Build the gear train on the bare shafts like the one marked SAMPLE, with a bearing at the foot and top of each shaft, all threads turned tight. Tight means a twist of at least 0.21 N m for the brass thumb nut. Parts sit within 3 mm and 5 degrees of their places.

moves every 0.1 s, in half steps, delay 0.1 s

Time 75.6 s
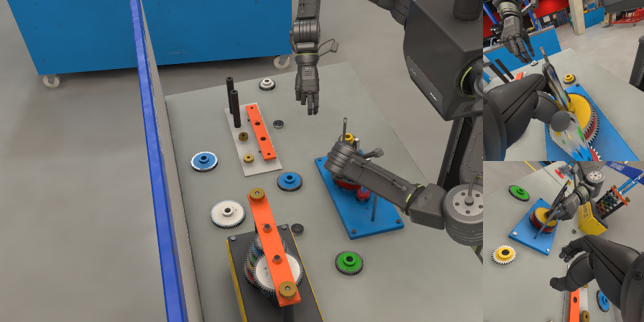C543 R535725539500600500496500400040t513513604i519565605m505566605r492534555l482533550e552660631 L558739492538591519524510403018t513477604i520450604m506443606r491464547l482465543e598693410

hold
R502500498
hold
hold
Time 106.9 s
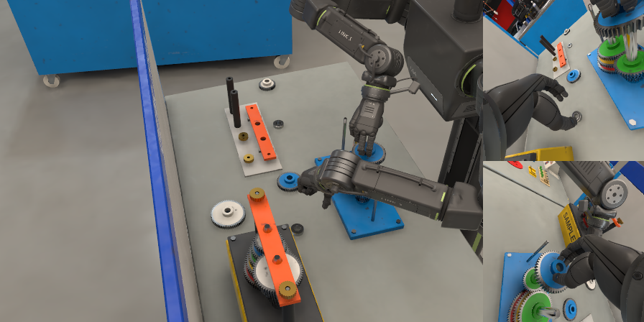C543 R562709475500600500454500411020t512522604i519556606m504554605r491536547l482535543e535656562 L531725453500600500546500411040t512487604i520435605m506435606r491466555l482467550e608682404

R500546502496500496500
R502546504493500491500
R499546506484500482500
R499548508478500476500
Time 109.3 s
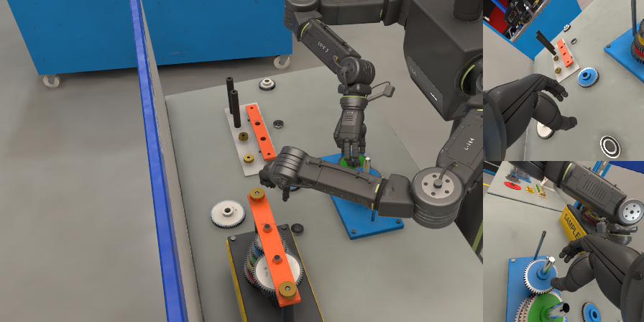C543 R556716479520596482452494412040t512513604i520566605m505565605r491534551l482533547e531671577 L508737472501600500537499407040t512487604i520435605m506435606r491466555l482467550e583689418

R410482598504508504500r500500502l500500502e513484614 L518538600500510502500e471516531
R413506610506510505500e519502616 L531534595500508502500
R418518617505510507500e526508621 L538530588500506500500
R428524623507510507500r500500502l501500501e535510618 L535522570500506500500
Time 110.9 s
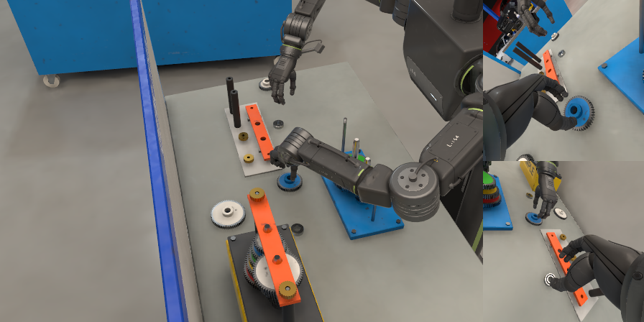C543 R517731561506599491435497424040t512513604i520566605m505566605r491534555l482533550e566676645 L516746498500600499530499405040t512487604i520435605m506435606r491466555l482467550e576693426

R467538635508508505500
R467538635508508505500
R467538633510510505500
R467538633510510505500
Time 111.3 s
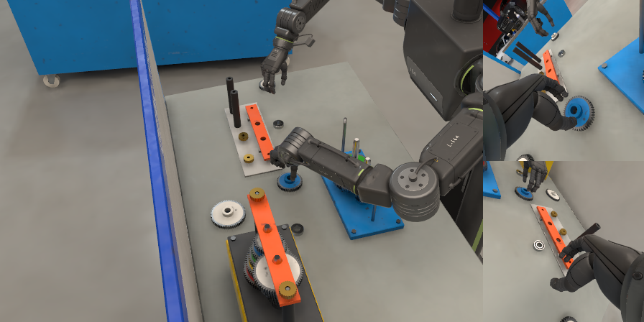C543 R511738584503600494431498427040t512513604i520566605m505566605r491534555l482533550e578677651 L516746498500600499530499405040t512487604i520435605m506435606r491466555l482467550e576693426

R467538631510510505500
R470534618508508505500
R474528598506506505500
R483518569504506502500
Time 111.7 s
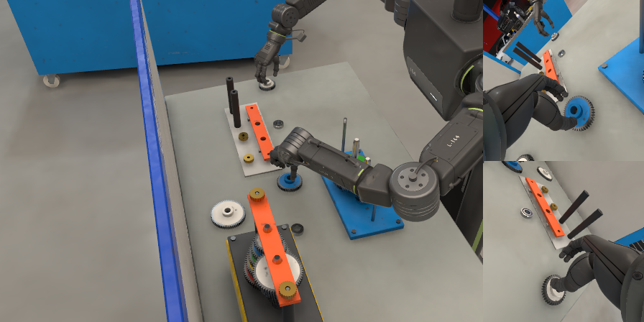C543 R505744605501600498428499431040t512513604i520566605m505566605r491534555l482533550e584678654 L516746498500600499530499405040t512487604i520435605m506435606r491466555l482467550e576693426

R490510541
R496504520
hold
hold
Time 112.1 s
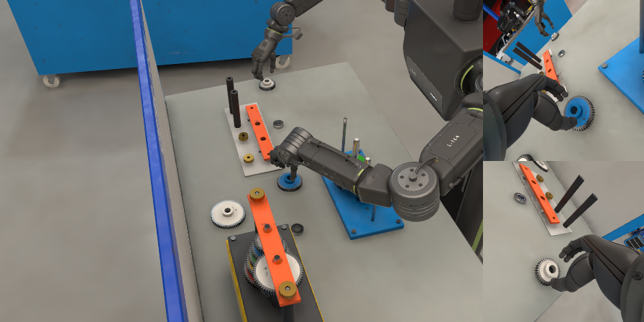C543 R503746612500600499426500433040t512513604i520566605m505566605r491534555l482533550e585678654 L516746498500600499530499405040t512487604i520435605m506435606r491466555l482467550e576693426

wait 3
R504496496
R505496494 L502500496
hold
hold
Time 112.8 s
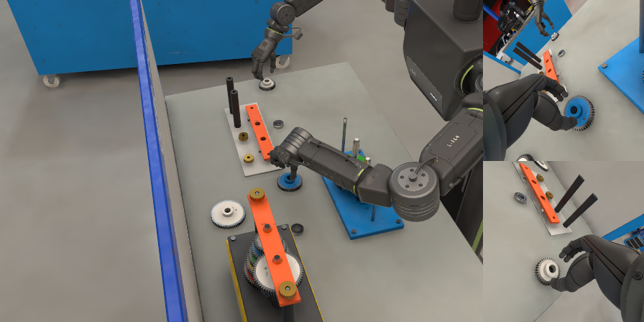C543 R504746612500600500426500433040t512513604i520566605m505566605r491534555l482533550e585678654 L516746497500600499530499405040t512487604i520435605m506435606r491466555l482467550e576693426

R502498496
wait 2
L502512498
L502526498
L504534498
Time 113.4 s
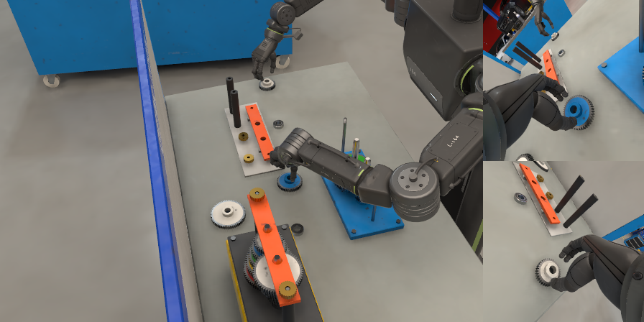C543 R504746612500600499426500433040t512513604i520566605m505566605r491534555l482533550e585678654 L516747497500600499530499405040t512487604i520435605m506435606r491466555l482467550e576694426

L502532498
L502524500
L502516500
hold
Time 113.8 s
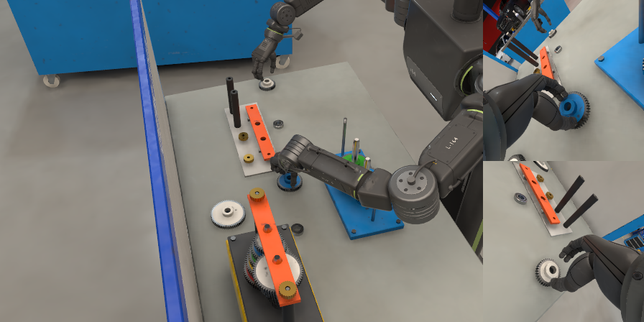C543 R504746612500600499426500433040t512513604i520566605m505566605r491534555l482533550e585678654 L516752497501600499530499405040t512487604i520435605m506435606r491466555l482467550e576697427

hold
Lm500499500
Lm500498500
hold
Li500499501m500498501
L502504498500502500500t500494500i500505500m500505500
L502506498t500489500i500511500m500511500
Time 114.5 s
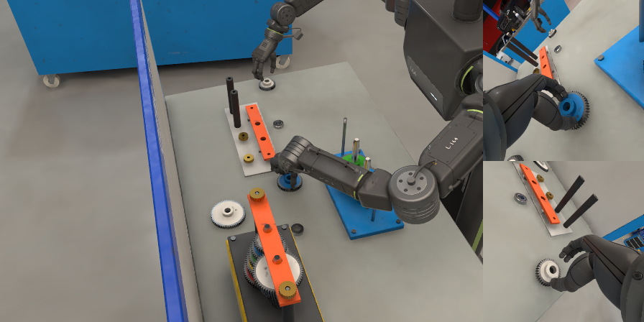C543 R504746612500600499426500433040t512513604i520566605m505566605r491534555l482533550e585678654 L516753497500600500530500405040t512487604i520435605m505434605r491466555l482467550e576697427

L502506496500502500500t500488500i500512500m500512500
Lt500488500i500512500m500510500
Lt501494499i499503499m500500499
Lt501487496i499507498m500502498r500500498l500500498
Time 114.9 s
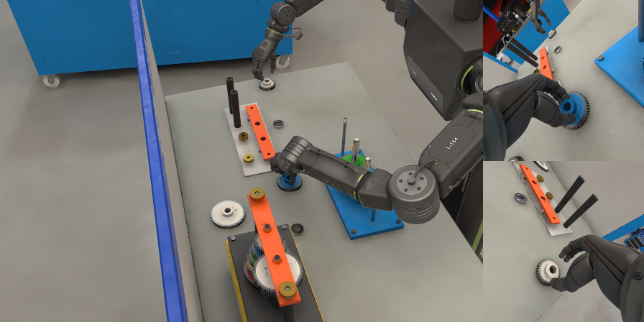C543 R504746612500600499426500433040t512513604i520566605m505566605r491534555l482533550e585678654 L516752497500600500529500404026t512481605i520441606m506445606r491466555l482467550e576697427

Lt502481493i499506497m499507496
Lt502482495r500500497
L502504500t502481495i499510498m499510497l501500498
L502502500r500500498
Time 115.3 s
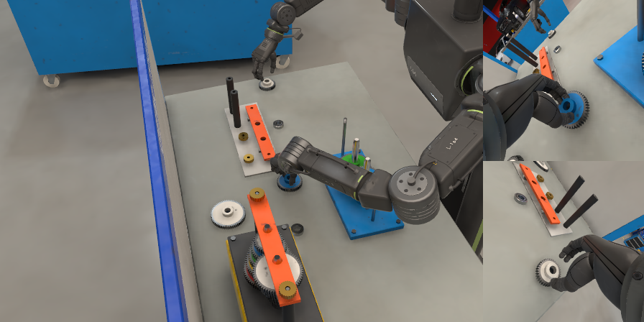C543 R504746612500600499426500433040t512513604i520566605m505566605r491534555l482533550e585678654 L516753497500600500529500404022t512478604i520443605m505444604r491466553l482467548e576697427

L504490500r500500498l501500498
L510474499
L520444498t503484495i499507498m501507497r500500498l500500498
L537412496500502500500t502483495i498509497m501507497r500500498
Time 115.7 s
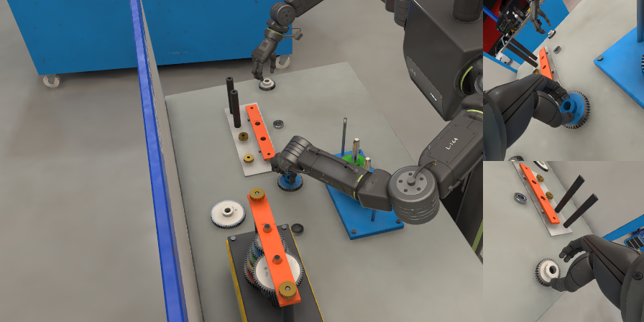C543 R503746612500600499426500433040t512513604i520566605m505566605r491534555l482533550e585678654 L516752497501600500529500404021t512478604i521443606m504446605r492466551l483467546e576697427

L553388493t502482494i498510497m500508497r500499498l500500498e522444462
L561376492500502500500r500499498l500499498e526438460
L565372492e528436463
L569374491500502500500e529440467
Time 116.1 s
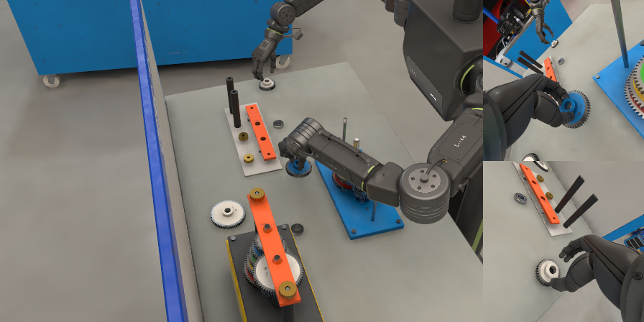C543 R504746612500600499426500433040t512513604i520566605m505566605r491534555l482533550e585678654 L523736497500600500529500404021t513478604i520443606m505446605r492466549l482466544e580689421

L579380490e538444464
L592390489r500499499l500499500e546448462
L606406488500502498500
L616424487
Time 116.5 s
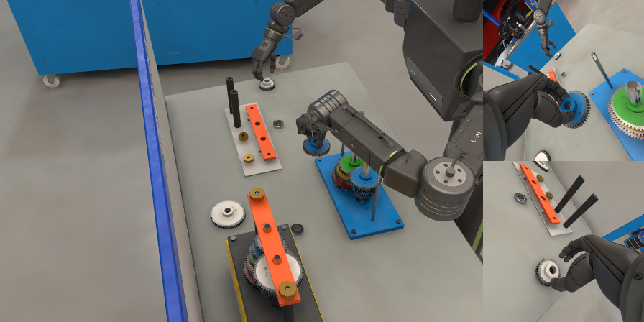C543 R504746612500600499426500433040t512513604i520566605m505566605r491534555l482533550e585678654 L535717495499600500528500404021t513478604i520443606m505446605r492465548l482465543e586679415

L612448487500502498500
L596466487
L569482491500502498500
L543490494
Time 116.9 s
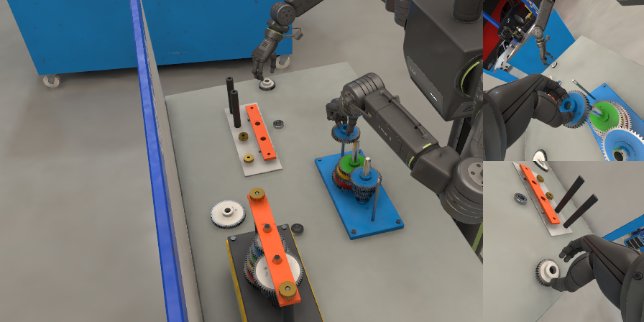C543 R504746612500600499426500433040t512513604i520566605m505566605r491534555l482533550e585678654 L552707493499600500527500404021t513478604i520443606m505446605r492465547l482465543e596675409

L524494496
L512496499
Lt500483495r500499500
hold
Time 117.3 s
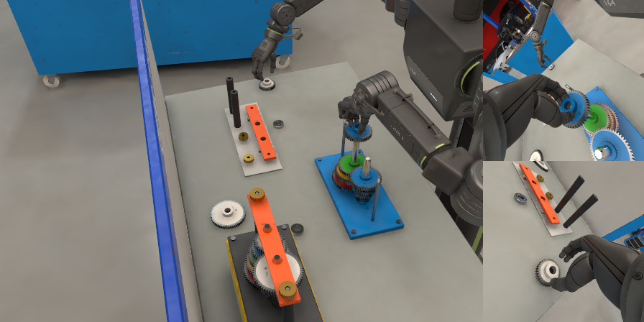C543 R504746612500600499426500433040t512513604i520566605m505566605r491534555l482533550e585678654 L558706492500600500527500404021t513478604i520443606m505446605r492465547l482465543e599674407

hold
R502512498 L502516498
R502526498 L500532498
R500534498 L500544498
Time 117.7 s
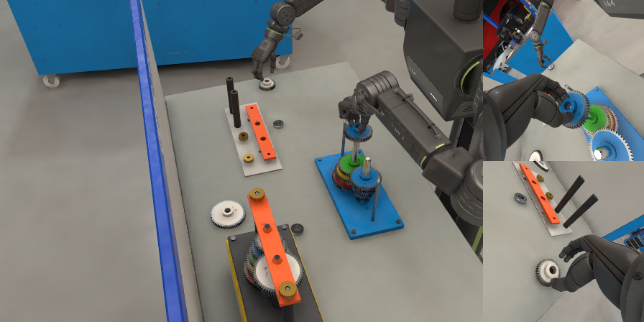C543 R504746612500600499426500433040t512513604i520566605m505566605r491534555l482533550e585678654 L558706493500600500527500404021t512478604i520443606m505446605r492464547l482465543e599675407

R502532498 L500548498
R502524498 L502548498502500496500
R502516500 L502546498507500491500
L500548496512500481500e504522498
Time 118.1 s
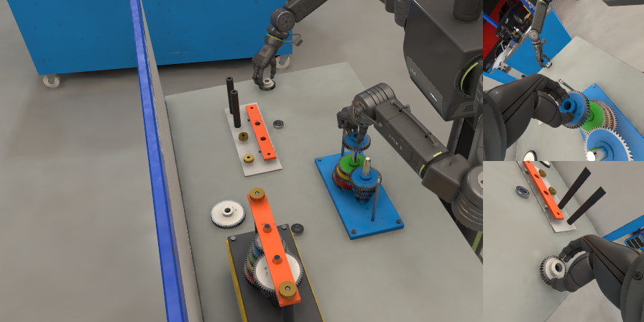C543 R504752611500600499426500433040t512513604i520566605m505566605r491534555l482533550e583679653 L557714492501600500527500404021t512478604i520443606m505446605r492464547l482465543e600678407

L498548496517500472500
L498548496517500468500
L498546498517500470500
L500542498512500479500t503483495
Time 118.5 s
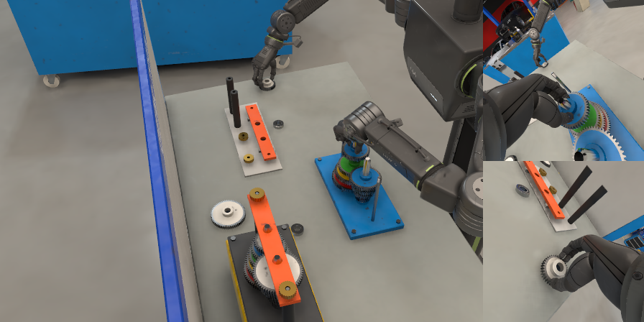C543 R503753611500600499426499433040t512513604i520566605m506565605r491534555l482533550e583679653 L557722492515599508527504404020t511478604i520443605m505446605r492464547l482465543e600683407

L502536498507500489500
Rm499501501 L504524500
hold
hold
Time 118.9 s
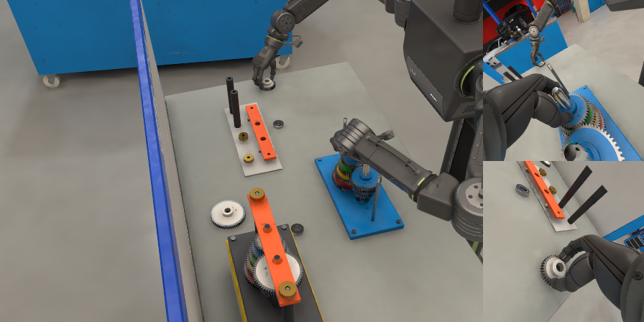C543 R503753611500600499426499433040t512513604i520566605m506565605r491534555l482533550e583679653 L557729492524596513527507404020t510478604i520443605m505446605r492464547l482465543e600687408

Lt504483495
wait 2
R504502500502498500500t501506500i500495500m500495500 Lt502491498i499505499m500504499
Rt501511500i500489500m500489500 L504498500t499500500i500501500m500501500
Rt500512500i500488500m500488500 L504496500t500501500i500499500m500499500
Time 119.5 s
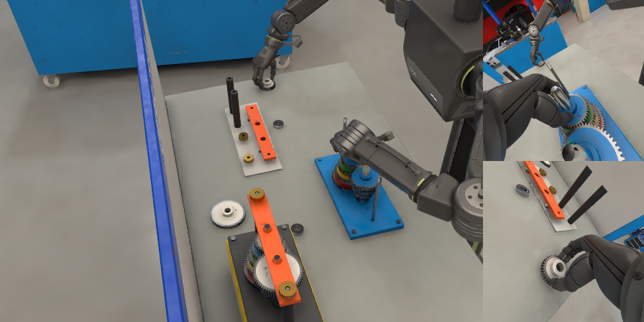C543 R503753611500600499426499432038t512514604i520564605m505565605r491534555l482533550e583679653 L557729492524596513527506404021t511478604i520443606m505446605r492464547l482465543e600687408

Rt500501500i500499500 L504490498t500502500i500499500m500498500
Rt501504499i499497499m500502500 L502480498t501502500i500498500m500498500
Rt501505498i499496498m500503499r500500498l500500498 L496470498t501502500i500497500m500498500
Rt501509499i499492499m500498499 L473466493t501507500i500492500m500491500r500500501l500502502
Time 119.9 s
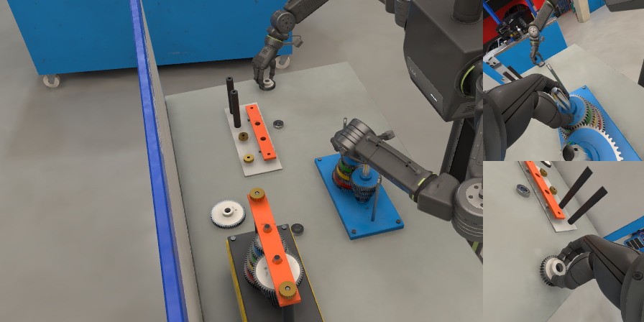C543 R503752611499600500427500432028t512518605i520563606m505556605r491534555l482533550e583679653 L558728492524596513527506404026t510480604i520441606m504443605r492464547l482465543e600686407

Rt501508499m500497499r500500498l500500498 L443466486i500494500m501492500r500502505l500501502
R502500500r500500498l500501498 L414468477500498500500t501505500r500501504l500502504e456486520
R502496498 L394470471500494500500t501502500l500500503
R505484490 L385488469498486504500r500500502
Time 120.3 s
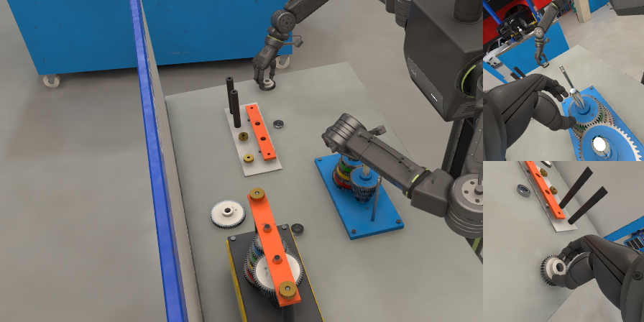C543 R504752611499600500427499432028t512519604i520563606m505556605r491534553l482533547e583679653 L550722490524596513527506404039t511486604i520435606m505435605r492465551l482466545e596685409

R511468475 L383510468495478508500l501500501
R520452442t501510498i500497499m500495498r500501499 L385530467493470511500r500500502l500500501
R533446409 L387542467491464513500l500500501
R539442385t501512497i500496499m500493498r500501498l500500498 L387548465489460513500r500500502l500500501e465506527
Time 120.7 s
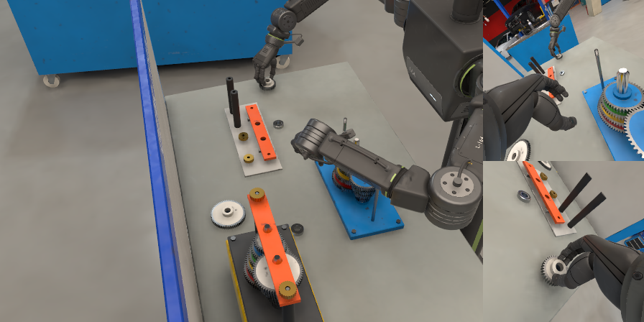C543 R505749608500600500427500432024t513520604i520558606m505556605r492534551l482534547e584679653 L530723485521597514537505407040t512487604i520434606m505434605r492465553l482466548e588685414

R542442376 L385552467489460513500e463506531
R543442372t500514497i500494499m500492498r500501498 L383552466489460513500r500501502l501501502e454504538
R543444372t500515496i499493499l501501499 L383552468487460513500e452510543
R545444372t500516495i499492498m499491496r500501498l500501499 L385550469487460513500e449514549
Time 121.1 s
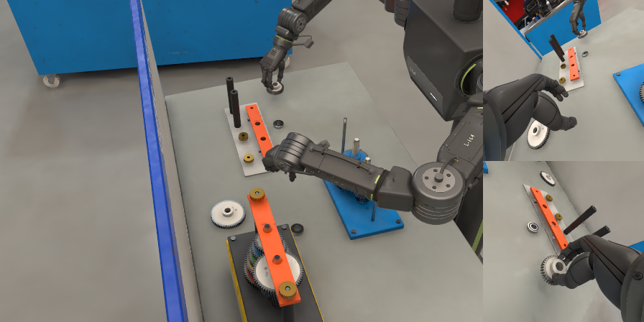C543 R511740588500600501427500432023t513521604i520558605m506556605r492535549l482534545e582678653 L510731480512599512556503417040t512487604i520434606m505434605r492466555l482467549e582686419

R545444372t501515496i499490498m499492497l500501499 L385550469485460511500e448514557
R545448372t501507498i499493498m500497499l500500499 L387552469485462511500e443514567
R543448372m500499501r500500499 L388550471485462509500e440514577
R543448372t499491504i501502502m501504503r500498508l501498507e402484436 L402544474487468509500e448514575
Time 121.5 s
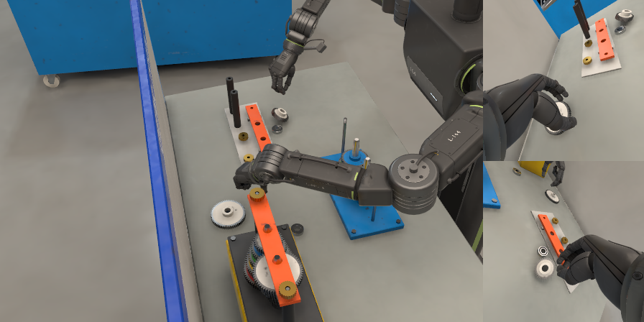C543 R518731567500600501427500432000t513537600i519549603m505547602r492536548l482535544e571677648 L491739475505600506573501431040t512487604i520434606m505434605r492466556l482467550e573688428

R542448378t500493503i501503502m500503502r500498507l501498506 L424534480489474507500
R533462415t500492503m500503502r500499506l500499505 L455518488
L480508494
R510492485l500500501 L496502498498496504500
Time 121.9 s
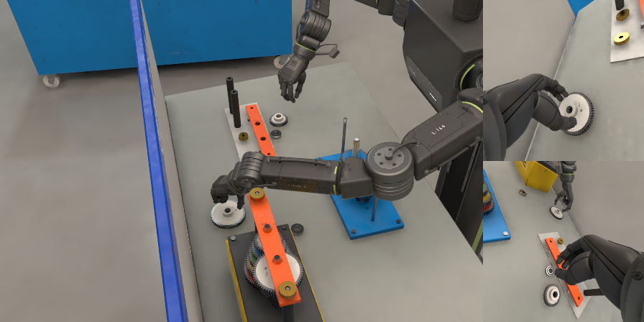C543 R524723548500600501427500432007t513530603i520550605m505550604r492534554l482533549e556675638 L476746471502600501582499443040t512487604i520434606m505434605r492466556l482467550e565690439

hold
L502498500
R502500498
hold
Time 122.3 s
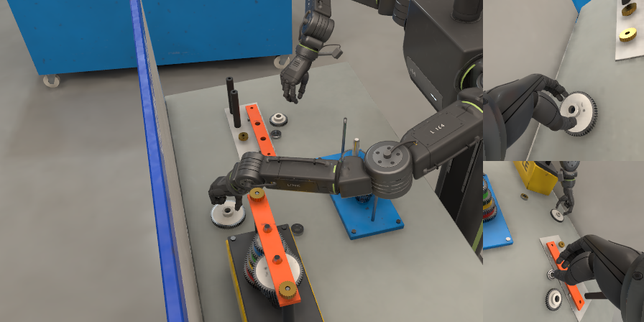C543 R525722546500600500427500432010t513528604i520551605m505551605r492534555l482533550e555674636 L475746471500600500583500445040t512487604i520434606m505434605r492466556l482467550e565690439

hold
R493514511500494500500t500497500i500502500m500503500
R483532526500486500500t500492500i500508500m500508500
R469556545500476500500t500487500i500513500m500513500 L504494500
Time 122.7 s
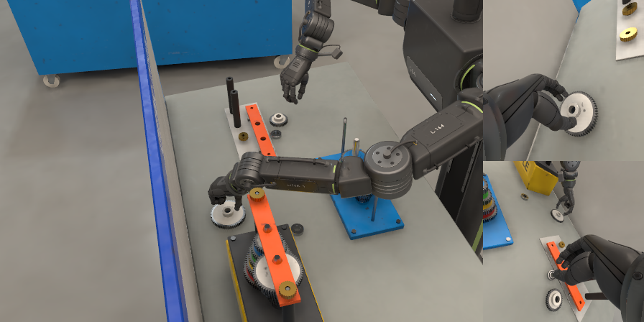C543 R524723546500600500427500431011t513528604i520551605m505551605r492534555l482533550e555675637 L475746471500600500583500445040t512487604i520434606m505434605r492466556l482467550e565690439

R460574558500470500500t500488500i500512500m500512500 L502490500
R453584568500466500500 L502480500
R451588570500466502500 L502474500
R458576560500470502500 L498488498500498500500
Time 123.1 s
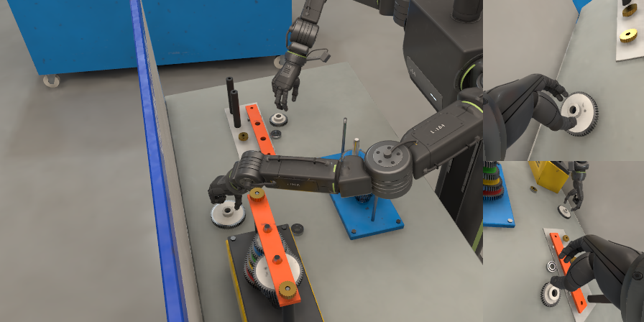C543 R518734554501600500439501421037t513515604i520564605m505565605r492534555l482533550e561678641 L475745471500600500583500445040t512487604i520434606m505434605r492466556l482467550e565689439

R467560547500476502500 L496510498
R479538532500482502500 L494522497500496500500
R488524519 L496520498
L498510498
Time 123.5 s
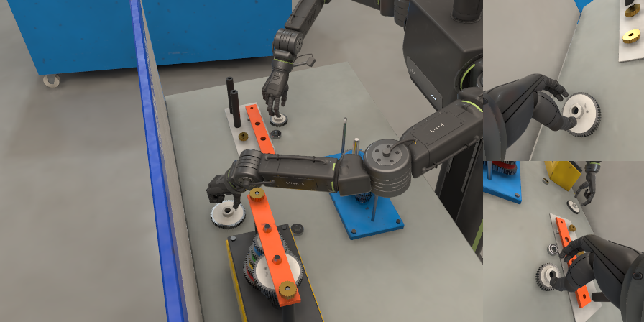C543 R512745563500600500452500412040t513513604i520565605m505566605r492534555l482533550e563681643 L474745471501600500584500446040t512487604i520434606m505434605r492466556l482467550e565690440

R500504502
hold
hold
hold
R502512500
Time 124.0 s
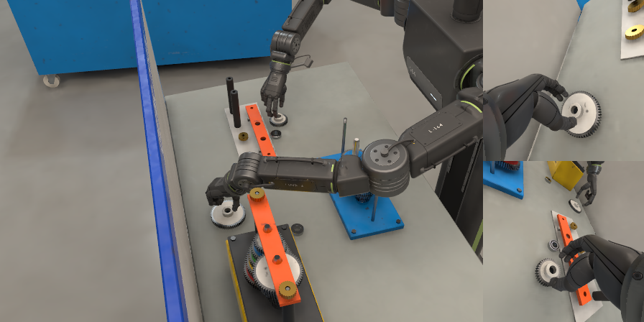C543 R511746564500600500453500411040t513513604i520565605m505566605r492534555l482533550e563681643 L474746470500600500584500446040t512487604i520434606m505434605r492466556l482467550e564690441

R502526500
R502534498
R502532498
R504524498
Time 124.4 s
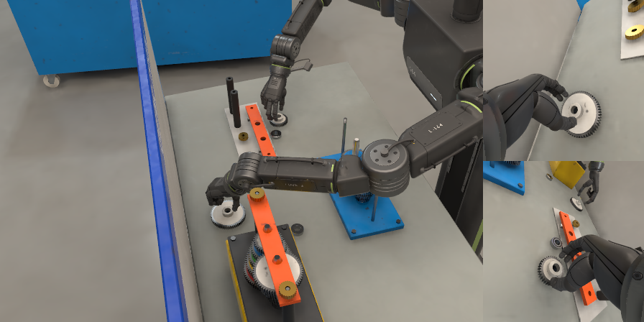C543 R511751564500600500453500411040t513513604i520565605m505566605r492534555l482533550e563682642 L474746470500600500584500446040t512487604i520434606m505434605r492466556l482467550e564690441

R502514498
hold
R502504500
hold
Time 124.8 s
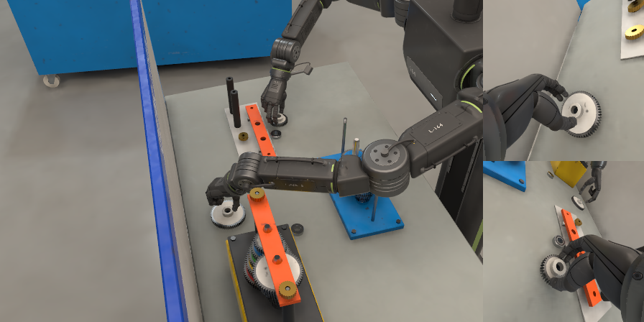C543 R511753564499600500453499411039t513513604i520565605m505565605r492534555l482533550e562683642 L474746470500600500584500446040t512487604i520434606m505434605r492466556l482467550e564690441

hold
R504504500t500503500i500498500m500498501
Rt500508500i500492500m500493501
Rt500512500i500489500m500489501
R504504502502502498500t499500500i500501500m500489500
R504506502t500502499i500498499m500497500
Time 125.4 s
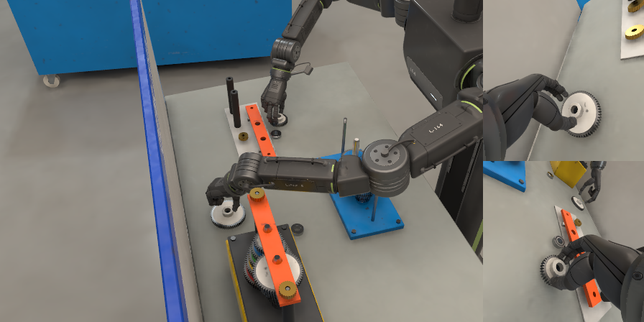C543 R511753564499600499453499412034t513514605i520563606m505559605r492534555l482533550e562683642 L474746470500600500584500446040t512487604i520434606m505434605r492466556l482467550e564690441

Rt501509498i499495499m500500499l500500499
Rt501515497i499492498m500498498r500500497l501500498
R504504502t502519496i499490498m500496498
R502502502l501500498
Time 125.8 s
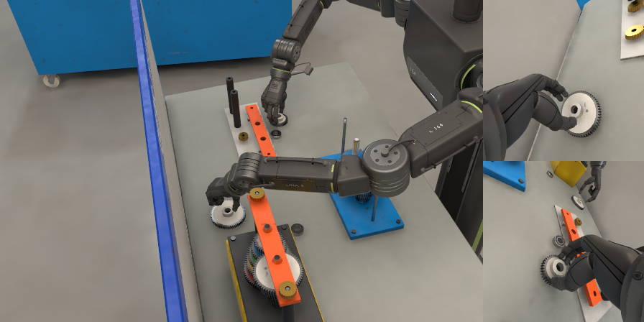C543 R511753564500600500453500412033t512515604i520564605m505557604r492534554l482533549e562683642 L474746470500600500584500446040t512487604i520434606m505434605r492466556l482467550e564690441

R502496498r500500498l500500498
R505482492r500500498l500500498
R508464481r500500498l500500498e492482497
R516440455e483482488
